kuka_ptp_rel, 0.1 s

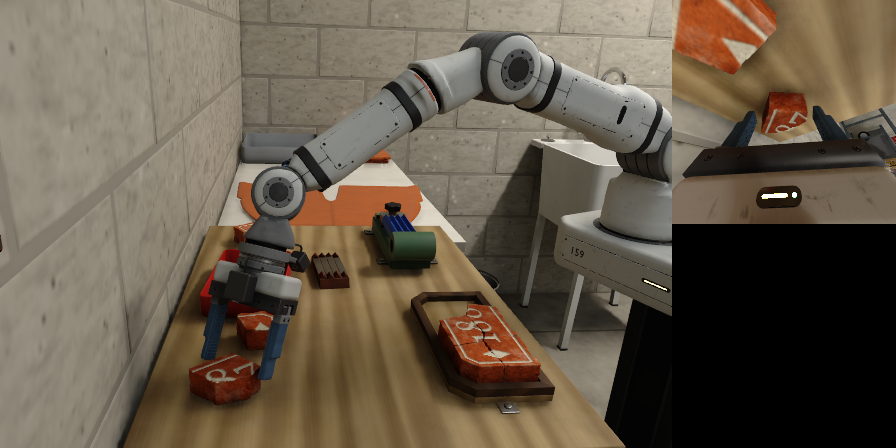R joints 5 66 57 27 40 121, 849 -6 38, 36 26 -89, -58 81 0, 81. Torso joints 557. Base. Camera 1018 586 436, -44 -84 -32, -89 45 3

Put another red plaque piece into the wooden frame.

; hold
